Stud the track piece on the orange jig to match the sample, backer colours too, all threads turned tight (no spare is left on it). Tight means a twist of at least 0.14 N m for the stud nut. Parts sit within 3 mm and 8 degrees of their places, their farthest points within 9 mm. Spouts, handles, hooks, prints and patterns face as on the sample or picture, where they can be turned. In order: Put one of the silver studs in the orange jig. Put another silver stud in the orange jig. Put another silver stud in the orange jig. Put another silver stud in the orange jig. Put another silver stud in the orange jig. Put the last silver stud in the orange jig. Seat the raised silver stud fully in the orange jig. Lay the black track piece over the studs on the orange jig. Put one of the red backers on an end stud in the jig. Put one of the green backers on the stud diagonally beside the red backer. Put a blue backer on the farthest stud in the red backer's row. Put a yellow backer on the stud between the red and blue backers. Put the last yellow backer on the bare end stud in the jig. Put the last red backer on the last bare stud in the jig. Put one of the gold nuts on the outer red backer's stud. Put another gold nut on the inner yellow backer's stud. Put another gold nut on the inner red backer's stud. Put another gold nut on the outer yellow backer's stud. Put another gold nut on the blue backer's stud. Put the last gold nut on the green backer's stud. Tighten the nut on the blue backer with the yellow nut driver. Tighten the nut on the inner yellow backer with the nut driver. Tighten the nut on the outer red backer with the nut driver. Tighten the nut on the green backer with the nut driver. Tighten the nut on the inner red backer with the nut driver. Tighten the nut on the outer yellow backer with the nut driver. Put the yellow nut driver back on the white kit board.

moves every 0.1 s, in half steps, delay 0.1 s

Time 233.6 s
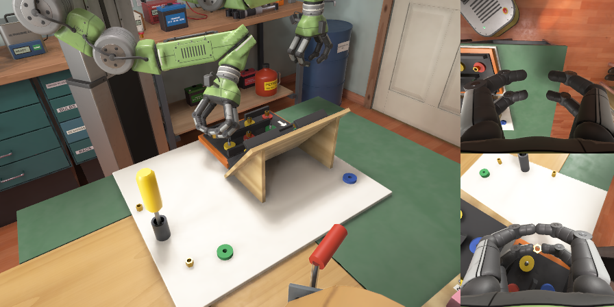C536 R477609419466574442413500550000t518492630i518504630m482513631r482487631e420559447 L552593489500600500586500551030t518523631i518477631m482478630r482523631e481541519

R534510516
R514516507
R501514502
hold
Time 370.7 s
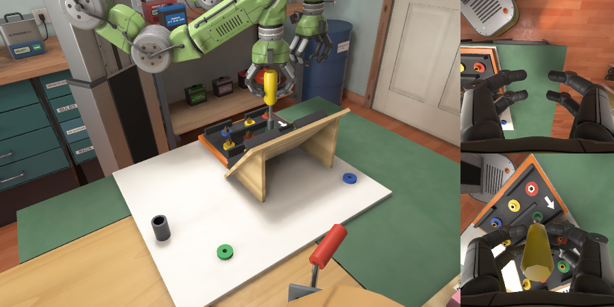C536 R517595444500600500600500496026t518479630i518521631m482520631r482479631e444559445 L552593489500600500586500551030t518523631i518477631m482478630r482523631e481541520

R497500500500388500500
R497498500500386500500
R497498500500388500500
R497498500502388499500
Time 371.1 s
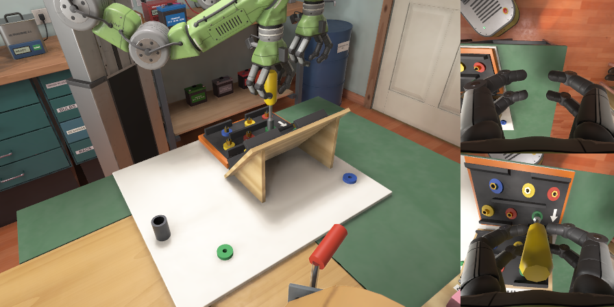C536 R517595444500600500571500570026t518479631i518521631m482521631r482479631e443556445 L552593489500600500586500551030t518523631i518477631m482478630r482523631e481541520

R497500500500388500500
R497498500500388500500
R497498500500386500500
R497498500500386500500
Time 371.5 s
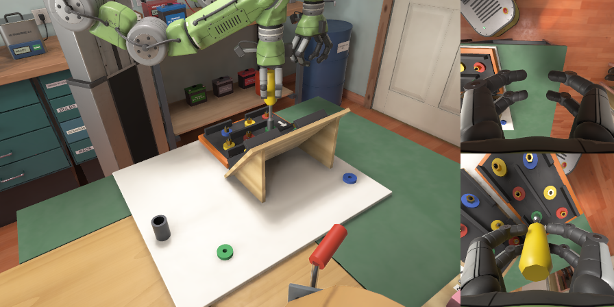C536 R517595444500600500498500600026t518479631i518521631m482521631r482479631e442554445 L552593489500600500586500551030t518523631i518477631m482478630r482523631e481541520

R497500500500388500500
R497498500500388500500
R497498500500386500500
R497498500502386499500
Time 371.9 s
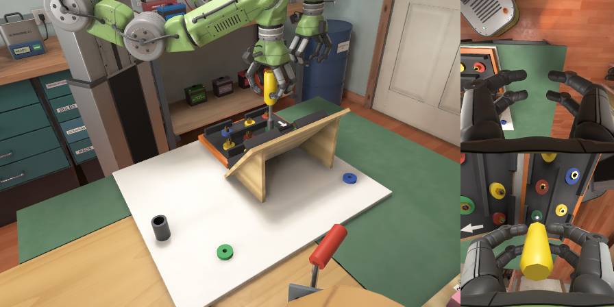C536 R517595444500600500425500566026t518479631i518521631m482521631r482479631e442551445 L552593489500600500586500551030t518523631i518477631m482478630r482523631e481541520

R497500500502388499500
R497498500500388500500
R497500500500388500500
R497498500500388500500
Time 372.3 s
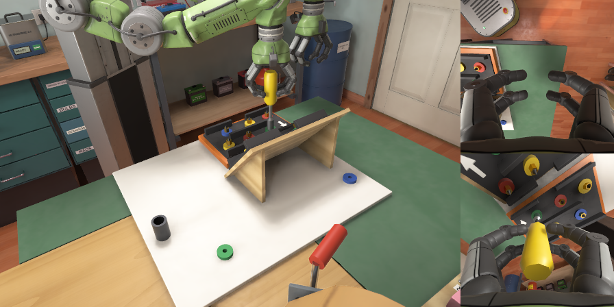C536 R516595444499600500400499490026t518479631i518521631m482521631r482479631e441548445 L552593489500600500586500551030t518523631i518477631m482478630r482523631e481541520

R497498500502386499500
R498498501502386499500
R497498500500388500500
R497500500500390500500
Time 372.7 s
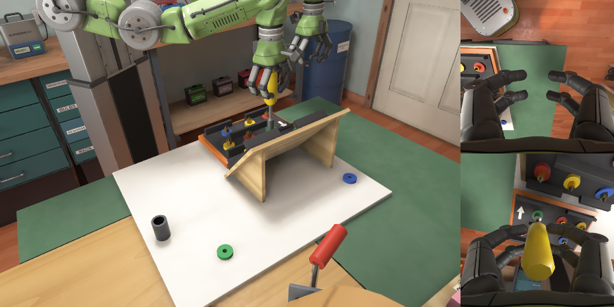C536 R517595444500600500439500420026t518479631i518521631m482521631r482479631e440544445 L552593489500600500586500551030t518523631i518477631m482478630r482523631e481541520

R497500500502396499500
R497498500502412499500
R497498500499432498500
R497500500500458500500
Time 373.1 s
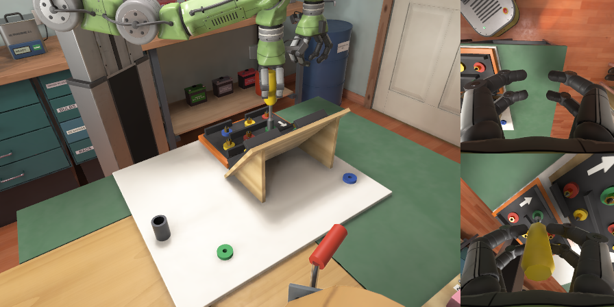C536 R517595444500600500505500400026t518479631i518521631m482521631r482479631e440541445 L552593489500600500586500551030t518523631i518477631m482478630r482523631e481541519

R497498500500482500500
hold
hold
R497500500t500504500i500497500m500497500r500503500
R497502500t500506500i500495500m500494500r500506500
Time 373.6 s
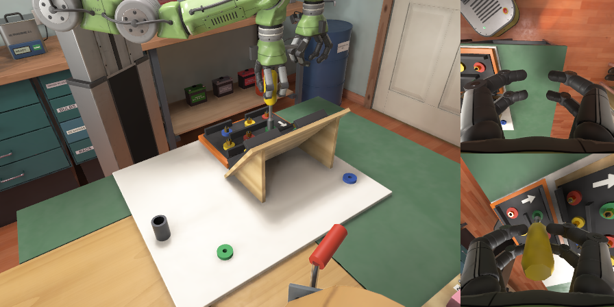C536 R516595444500600500518500402026t518479631i518521631m482521631r482479631e440540445 L552593489500600500586500551030t518523631i518477631m482478630r482523631e481541519

Ri500495500
Ri500495500m500494500r500506500
R498498501500510500500t500498500i500495500m500499500r500505500
R497500500500526500500t500501498i500495497m500494497r500505497
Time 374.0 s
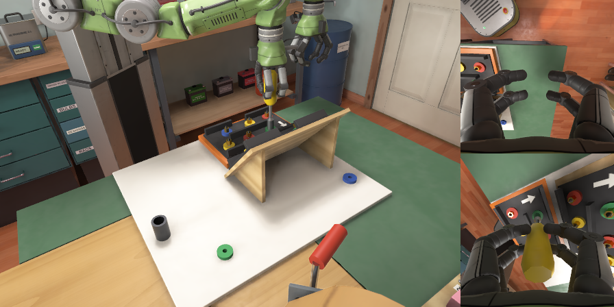C536 R516595444500600500518500402017t518484631i518517631m482516632r482484631e440540445 L552593489500600500586500551030t518523631i518477631m482478630r482523631e481541520

R497500500500548500500t500508494i500487492m500486491r500513491
R497500500500568500500t500513491i500479485m500478485r500521485
R499498498499586498500t500514491i500478485m500477484r500523484
R497498500499598498500
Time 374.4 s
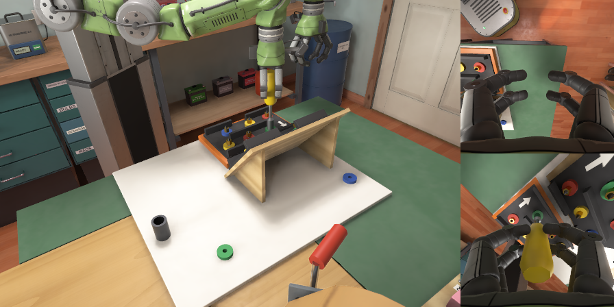C536 R516595444499600500485500401016t518483630i518516631m482516631r482485631e440542445 L552593489500600500586500551030t518523631i518477631m482478630r482523631e481541519

R498498501500604500500
R498498501500606500500
R497498500500608500500
R497498500500608500500
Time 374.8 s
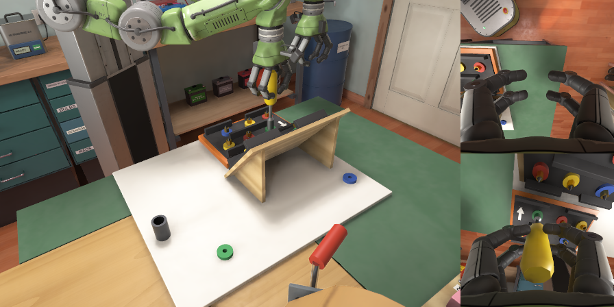C536 R517595444500600500423500436016t518484630i518516631m482516631r482485631e440545445 L552593489500600500586500551030t518523631i518477631m482478630r482523631e481541519

R497498500500606500500
R497498500500606500500
R497498500500606500500
R498498501500606500500
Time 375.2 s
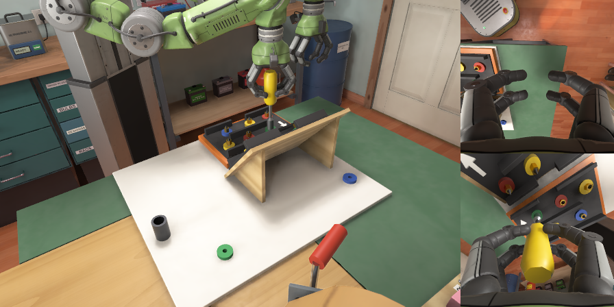C536 R516595444500600500400500509016t518483630i518516631m482516631r482485631e441549445 L552593489500600500586500551030t518523631i518477631m482478630r482523631e481541519

R497498500500606500500
R497498500500606500500
R497498500500606500500
R498498501498606501500
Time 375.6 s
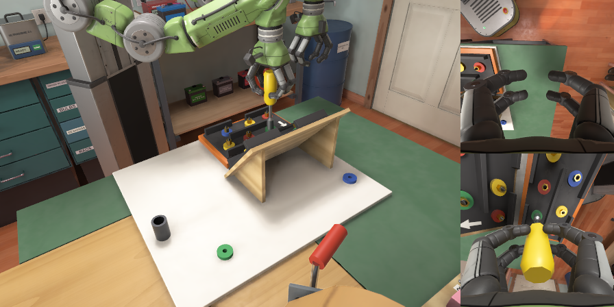C536 R516595444500600500435500576016t518484630i518516631m482516631r482485631e441552445 L552593489500600500586500551030t518523631i518477631m482478630r482523631e481541520

R498498501498606501500
R497498500500606500500
R497498500502606499500
R497498500500606500500
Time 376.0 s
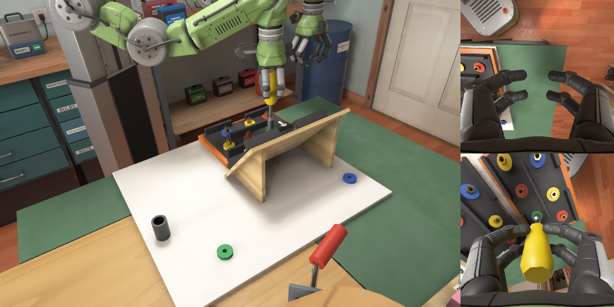C536 R517595444500600500506500600016t518484630i518516631m482516631r482485631e442555445 L552593489500600500586500551030t518523631i518477631m482478630r482523631e481541520

R497498500500606500500
R497498500500606500500
R497498500500606500500e506502498
R498498501500606500500
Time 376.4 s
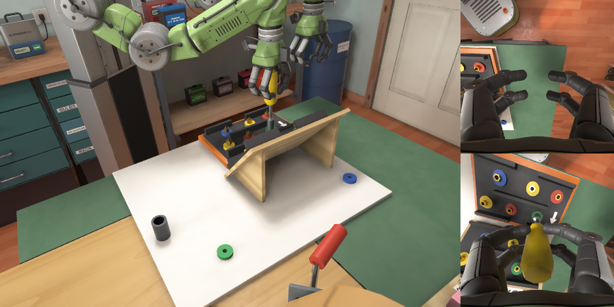C536 R517595444500600500574500568016t518483630i518516631m482516631r482485631e443557445 L552593489500600500586500551030t518523631i518477631m482478630r482523631e481541520

R497498500500606500500
R497498500502606499500
R497498500502606499500
R497498500500604500500
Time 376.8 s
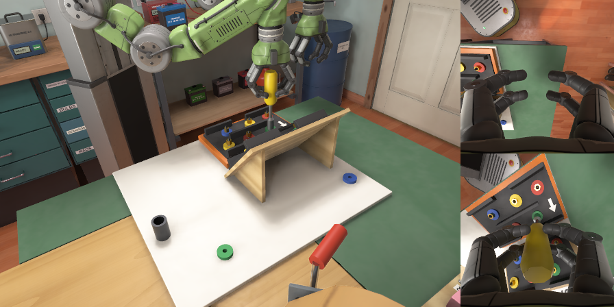C536 R517595444500600500600500497016t518483630i518516631m482516631r482485631e444559445 L552593489500600500586500551030t518523631i518477631m482478630r482523631e481541520

R498498501500596500500
R498498501500584500500
R497498500500566500500
R497498500500546500500
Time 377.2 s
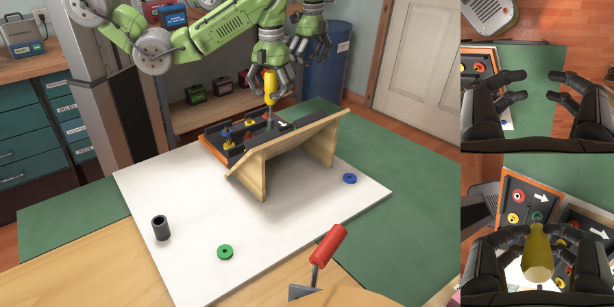C536 R517595444500600500575500433016t518483630i518516631m482516631r482485631e445560445 L552593489500600500586500551030t518523631i518477631m482478630r482523631e481541520

R497498500502524499500
hold
hold
R498496501500498500500t501511494i500482490m500481489r500518490
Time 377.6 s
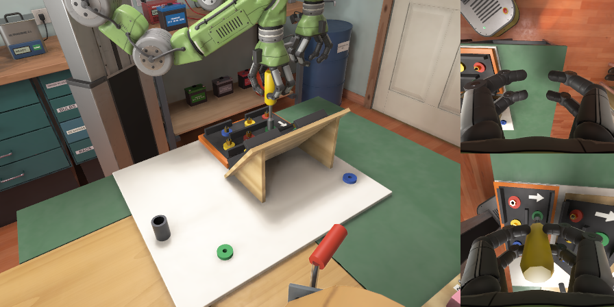C536 R517595444500600500558500419016t518483630i518516631m482516631r482485631e445561445 L552593489500600500586500551030t518523631i518477631m482478630r482523631e481541520

Rt500504498i500493497m500493497r500507497
R498496501500496500500t500499500i500501500m500501500r500499500
R496496501500492500500t500498500
R496496501499482498500t500497500i500503500m500503500r500498500
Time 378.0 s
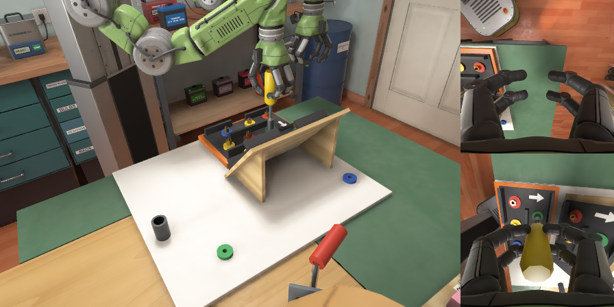C536 R517595444500600500560500420016t518484630i518516631m482516631r482484631e445560445 L552593489500600500586500551030t518523631i518477631m482478630r482523631e481541520

R497498500499470498500t500497500i500503500m500503500r500497500
R497498500500446500500t500497500i500504500m500504500r500496500
R497498500500424500500
R497498500500404500500m500503500r500497500
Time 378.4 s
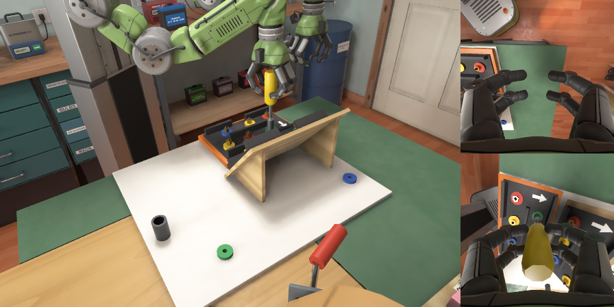C536 R517595444500600499577500436023t518480630i518519631m482519631r482481631e444560445 L552593489500600500586500551030t518523631i518477631m482478630r482523631e481541520

R497500500500392500500m500501500
R497498500500386500500r500499499
R497498500500386500500i500500499m500500499
R497498500500388500500
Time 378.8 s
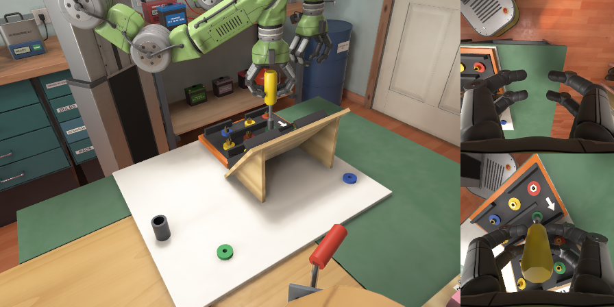C536 R517595444500600499600500505026t518479630i518521631m482521631r482479631e444558445 L552593489500600500586500551030t518523631i518477631m482478630r482523631e481541520

R497498500500388500500
R497498500500386500500
R497498500500386500500
R497500500500386500500
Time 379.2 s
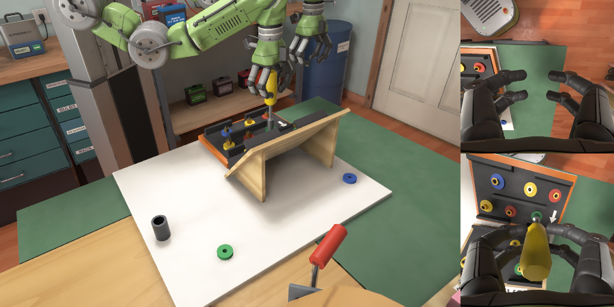C536 R517595444500600500564500577026t518479630i518521630m482521630r482479630e443556445 L552593489500600500586500551030t518523631i518477631m482478630r482523631e481541520

R497500500500386500500
R497498500500386500500
R497498500500386500500
R497498500500386500500
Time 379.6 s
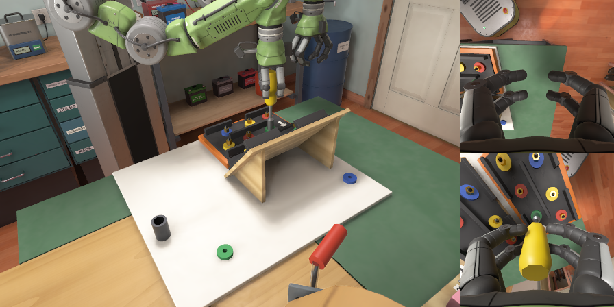C536 R517595444500600500487500599026t518479630i518521630m482521630r482479630e442553445 L552593489500600500586500551030t518523631i518477631m482478630r482523631e481541520

R497498500500386500500
R497498500500388500500
R497498500500388500500
R497500500500386500500
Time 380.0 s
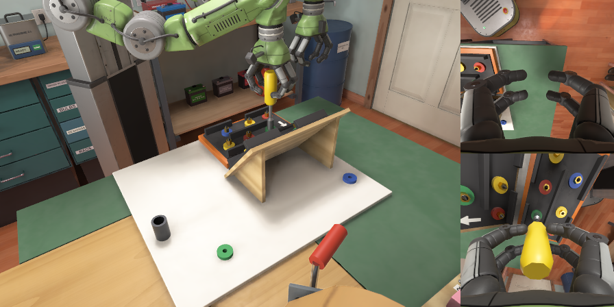C536 R517595444500600500418500558026t518479630i518521630m482521630r482479630e441550445 L552593489500600500586500551030t518523631i518477631m482478630r482523631e481541520

R497498500500386500500
R497498500499386498500
R497498500502386499500
R497500500500386500500
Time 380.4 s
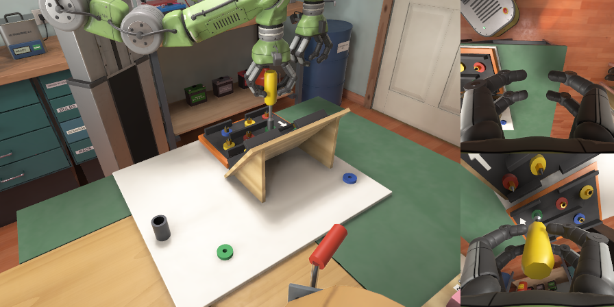C536 R517595444500600500402500479026t518479630i518521630m482521630r482479630e441547445 L552593489500600500586500551030t518523631i518477631m482478630r482523631e481541520

R497500500500388500500
R497498500500392500500
R497498500500402500500
R497498500500422500500
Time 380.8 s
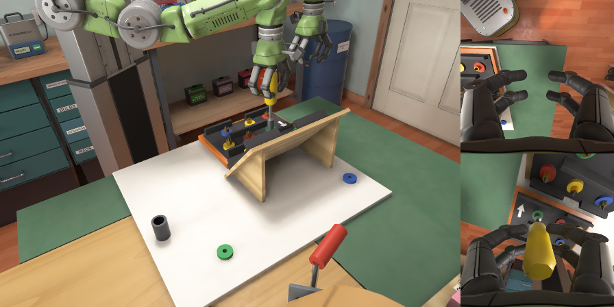C536 R517595444500600500448500414026t518479630i518521630m482521630r482479630e440543445 L552593489500600500586500551030t518523631i518477631m482478630r482523631e481541519

R497498500502444499500
R497498500502470499500
R497500500500490500500
hold
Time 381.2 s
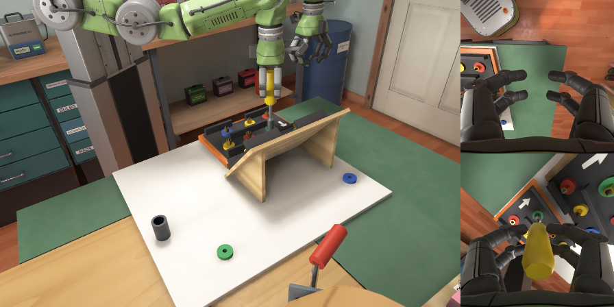C536 R517595444500600500489500401026t518479630i518521630m482521630r482479630e440542445 L552593489500600500586500551030t518523631i518477631m482478630r482523631e481541519

hold
R497500500t500505500i500495500m500495500r500505500
Rr500510500
R497500500r500505500
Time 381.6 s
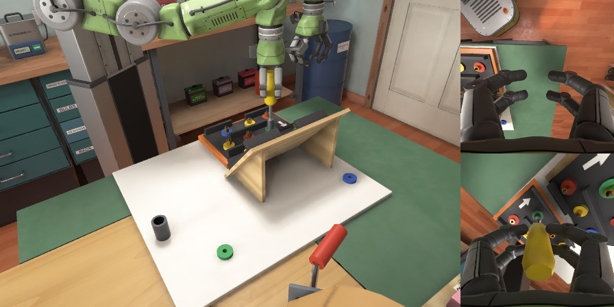C536 R517595444500600500489500401021t518481630i518519630m482519630r482481630e440541445 L552593489500600500586500551030t518523631i518477631m482478630r482523631e481541519

R497500500500502500500t500503500i500495500m500495500r500505500
R497500500500512500500i500501500m500500501r500499500
R497500500500524500500t500500499i500496498m500496498r500505498
R497500500500546500500t500506495i500487492m500488492r500514492
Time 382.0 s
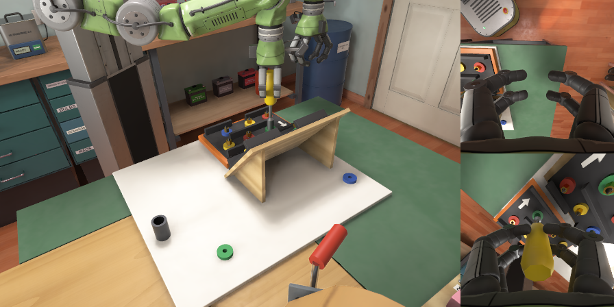C536 R517595444500600500483500401016t518484631i518517631m482516631r482485631e440542445 L552593489500600500586500551030t518523631i518477631m482478630r482523631e481541520

R497498500500568500500t500511492i500479487m500480486r500521486
R498498501499588498500t500513492i500478486m500478486r500523485
R498498501499602498500
R497498500500610500500
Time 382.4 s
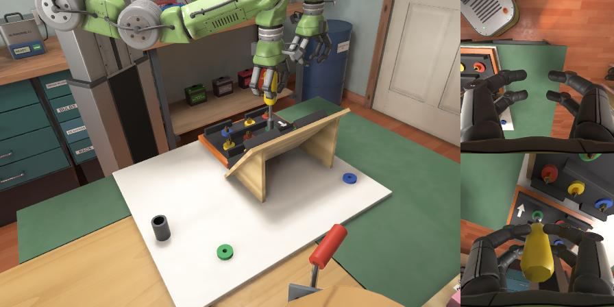C536 R517595444500600500436500423016t518484630i518516630m482516630r482485630e440544445 L552593489500600500586500551030t518523631i518477631m482478630r482523631e481541519

R497498500500612500500
R497498500500612500500
R497498500500612500500
R497498500500610500500
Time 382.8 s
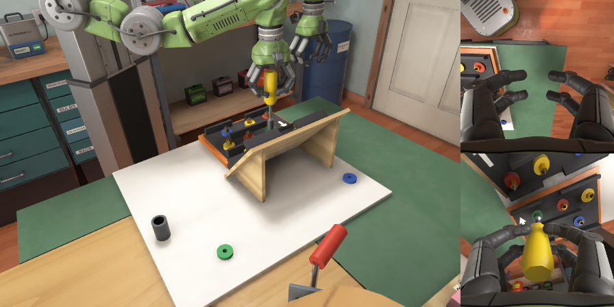C536 R516595444500600500400500494016t518484630i518516630m482516630r482485631e441547445 L552593489500600500586500551030t518523631i518477631m482478630r482523631e481541520

R498498501500610500500
R497498500500610500500
R497498500500612500500
R497498500500612500500
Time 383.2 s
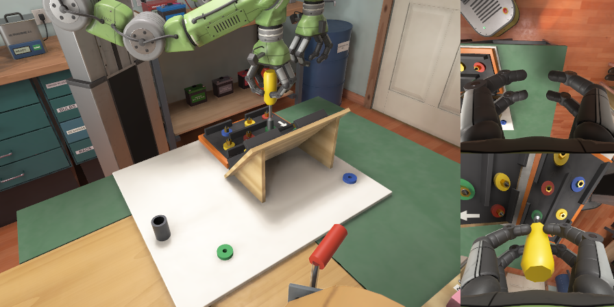C536 R517595444500600500426500567016t518484630i518516630m482516630r482485631e441551445 L552593489500600500586500551030t518523631i518477631m482478630r482523631e481541520

R498498501500610500500
R497498500500610500500t500512493i500479487m500479487r500522486
R497498500500610500500
R497498500500612500500
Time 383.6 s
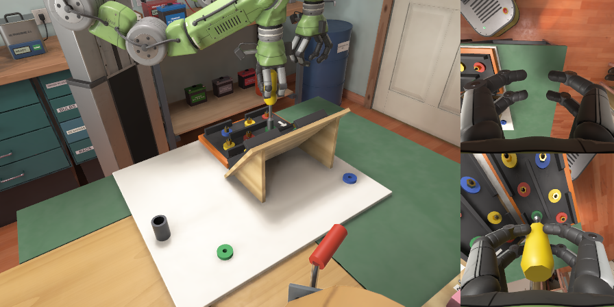C536 R517595444500600500497500600016t518484630i518516630m482516631r482485631e442554445 L552593489500600500586500551030t518523631i518477631m482478630r482523631e481541520

R498498501500612500500
R498498501500610500500
R497498500500610500500
R497498500500610500500e503504497
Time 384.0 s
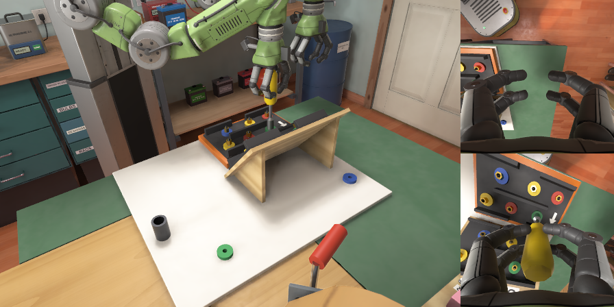C536 R517595444500600499570501571016t518484630i518516631m482516631r482485631e443556445 L552593489500600500586500551030t518523631i518477631m482478630r482523631e481541520

R497498500502612499500t500511493i500480487m500480487r500521487
R497498500502612499500e500498500 Le502502499
R497498500500612500500
R498498501500610500500m500481487
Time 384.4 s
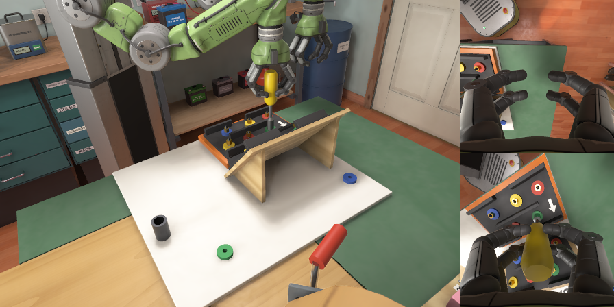C536 R517595444500600500600500498016t518484630i518516631m482515631r482485631e443557445 L552593489500600500586500551030t518523631i518477631m482478630r482523631e481541520

R498498501499608498500
R497498500500600500500
R497498500502586499500
R497498500502566499500
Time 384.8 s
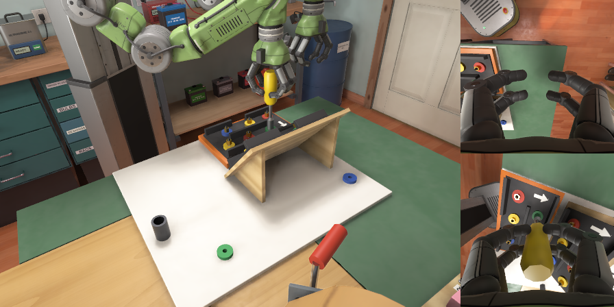C536 R517595444500600500572500430016t518484630i518516631m482515630r482485631e444559445 L552593489500600500586500551030t518523631i518477631m482478630r482523631e481541520

R497498500500546500500
R497498500500524500500
hold
hold
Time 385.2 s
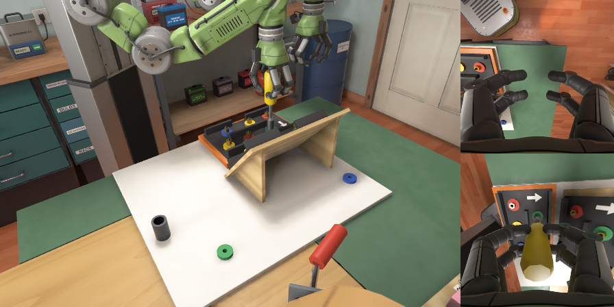C536 R517595444500600500549500413016t518484630i518516631m482515630r482485631e444560445 L552593489500600500586500551030t518523631i518477631m482478630r482523631e481541520

Rt500508495i500485491m500485491r500516491
R497496500499498498500t500503498i500494497m500494497r500506497
R497496500499496498500t500499500i500501500m500501500r500499500
R498496501500492500500t500498500
R498498501500482500500t500497500i500502500m500503500r500498500
